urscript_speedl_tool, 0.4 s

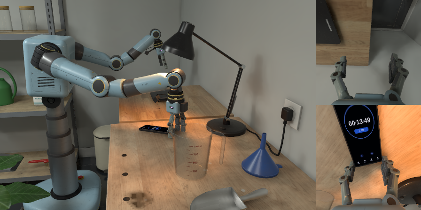R 72 468 1007, 2 100 -1, 53 0 84, 69. L 48 351 1822, 29 96 4, -14 0 99, 104. Camera 1361, 0 33 95, 100 0 0

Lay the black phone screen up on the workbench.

speedl(in_tool([0.001, 0.002, 0.011, 0.00, 0.00, 0.00]), a=5) # right
rq_move(117) # right
speedl(in_tool([0.000, 0.000, 0.000, 0.00, 0.00, 0.00]), a=5) # left
rq_move(0) # left
